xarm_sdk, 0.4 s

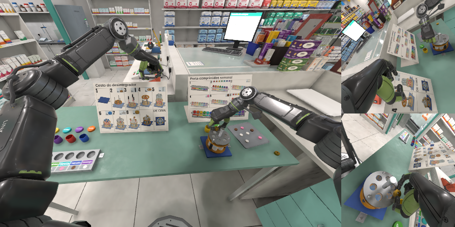R 553 -145 96, 0 0 -100, -22 98 0, 9, tips 17 30 106, 22 62 108, 6 46 63, -10 43 56, -22 42 51. L 603 200 321, 0 -1 -100, -64 77 0, 16, tips 17 -25 107, 17 -69 108, 7 -44 74, -10 -41 66, -21 -39 60. Base. Camera 108 16 556, 74 14 -66, 19 -98 0
right.set_servo_cartesian([552.7, -145.1, 96.1, -179.9, 0.2, -167.3])
right.set_gripper_position(77)
right.move_thumb(16.7, 30.3, 106.5)
right.move_index(22.3, 62.2, 107.7)
right.move_middle(6.1, 45.6, 62.9)
right.move_ring(-10.1, 42.9, 55.8)
right.move_little(-22.0, 42.0, 50.9)
left.set_servo_cartesian([603.5, 200.3, 321.2, -179.8, -0.3, -140.0])
left.set_gripper_position(143)
left.move_thumb(17.1, -24.9, 106.7)
left.move_index(17.1, -68.7, 108.1)
left.move_middle(6.6, -43.5, 73.7)
left.move_ring(-10.2, -40.6, 66.1)
left.move_little(-21.2, -39.3, 59.6)
base.move(0.0, 0.0, 0.0)

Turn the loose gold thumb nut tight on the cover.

right.set_servo_cartesian([551.3, -145.5, 95.4, -180.1, 0.0, -171.1])
right.set_gripper_position(0)
right.move_thumb(20.2, 49.2, 96.5)
right.move_index(21.6, 43.8, 96.6)
right.move_middle(6.1, 45.7, 62.8)
right.move_ring(-10.7, 42.4, 56.2)
right.move_little(-21.6, 42.0, 51.0)
left.set_servo_cartesian([603.4, 200.5, 321.2, -179.9, -0.3, -139.9])
left.set_gripper_position(146)
left.move_thumb(16.4, -24.8, 106.9)
left.move_index(17.0, -67.9, 108.1)
left.move_middle(6.6, -43.8, 73.2)
left.move_ring(-10.3, -40.2, 65.7)
left.move_little(-20.8, -39.4, 59.7)
base.move(0.0, 0.1, 0.0)
